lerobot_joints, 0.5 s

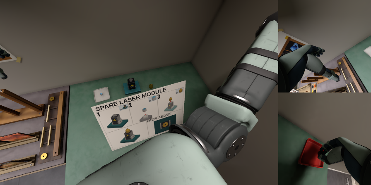R joints 145 52 -56 140 30 37 72, 43 -508 74, 0 0 -100, -59 -81 0, 8, tips 13 29 104, 21 51 105, 5 48 105, -8 36 47. L joints 168 -14 -20 103 -28 -29 10, 524 212 426, 0 0 -100, -100 0 0, 81, tips 13 10 103, 18 -89 104, 3 -89 105, -11 -90 102. Torso joints 768. Base. Head -29 60. Camera 111 -34 684, 43 -24 -87, -48 -88 0
{"right_j1.pos": 144.6, "right_j2.pos": 52.1, "right_j3.pos": -56.2, "right_j4.pos": 139.7, "right_j5.pos": 29.7, "right_j6.pos": 36.7, "right_j7.pos": 71.8, "right_grip.pos": 10, "right_thumb_x.pos": 12.9, "right_thumb_y.pos": 29.1, "right_thumb_z.pos": 103.8, "right_index_x.pos": 20.5, "right_index_y.pos": 51.1, "right_index_z.pos": 105.0, "right_middle_x.pos": 4.9, "right_middle_y.pos": 48.2, "right_middle_z.pos": 104.7, "right_ring_x.pos": -8.3, "right_ring_y.pos": 36.5, "right_ring_z.pos": 46.6, "left_j1.pos": 168.2, "left_j2.pos": -13.9, "left_j3.pos": -20.5, "left_j4.pos": 102.8, "left_j5.pos": -27.9, "left_j6.pos": -28.6, "left_j7.pos": 10.4, "left_grip.pos": 100, "left_thumb_x.pos": 12.6, "left_thumb_y.pos": 10.3, "left_thumb_z.pos": 103.3, "left_index_x.pos": 17.7, "left_index_y.pos": -89.0, "left_index_z.pos": 104.3, "left_middle_x.pos": 3.4, "left_middle_y.pos": -89.5, "left_middle_z.pos": 105.3, "left_ring_x.pos": -10.5, "left_ring_y.pos": -90.1, "left_ring_z.pos": 102.1, "t1.pos": 767.7, "forward.pos": 0.0, "left.pos": 0.0, "turn_left.pos": 0.0, "pan.pos": -28.5, "tilt.pos": 60.2}

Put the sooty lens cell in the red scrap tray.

{"right_j1.pos": 142.7, "right_j2.pos": 56.3, "right_j3.pos": -53.0, "right_j4.pos": 137.8, "right_j5.pos": 34.2, "right_j6.pos": 36.1, "right_j7.pos": 77.8, "right_grip.pos": 0, "right_thumb_x.pos": 14.3, "right_thumb_y.pos": 41.1, "right_thumb_z.pos": 99.8, "right_index_x.pos": 18.6, "right_index_y.pos": 43.0, "right_index_z.pos": 102.2, "right_middle_x.pos": 4.9, "right_middle_y.pos": 44.3, "right_middle_z.pos": 103.2, "right_ring_x.pos": -8.3, "right_ring_y.pos": 36.5, "right_ring_z.pos": 46.5, "left_j1.pos": 168.2, "left_j2.pos": -13.9, "left_j3.pos": -20.5, "left_j4.pos": 102.9, "left_j5.pos": -27.9, "left_j6.pos": -28.5, "left_j7.pos": 10.4, "left_grip.pos": 100, "left_thumb_x.pos": 12.6, "left_thumb_y.pos": 10.3, "left_thumb_z.pos": 103.3, "left_index_x.pos": 17.7, "left_index_y.pos": -89.0, "left_index_z.pos": 104.3, "left_middle_x.pos": 3.4, "left_middle_y.pos": -89.5, "left_middle_z.pos": 105.3, "left_ring_x.pos": -10.5, "left_ring_y.pos": -90.1, "left_ring_z.pos": 102.1, "t1.pos": 768.2, "forward.pos": -0.1, "left.pos": 0.0, "turn_left.pos": 0.0, "pan.pos": -28.5, "tilt.pos": 60.2}
